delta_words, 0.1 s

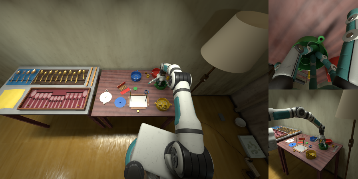R 283 912 673, 0 100 0, 19 0 98, 15, tips 0 -16 146, 113 -36 129, 8 12 146, -9 12 146, -110 -36 132. Base. Camera 968, 0 84 54, 100 0 0

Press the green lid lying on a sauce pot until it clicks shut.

R left 1 down 13 near 1 tipaway 0 open 1t500499500i500500500m500501501r500501500l497499497 B500500500
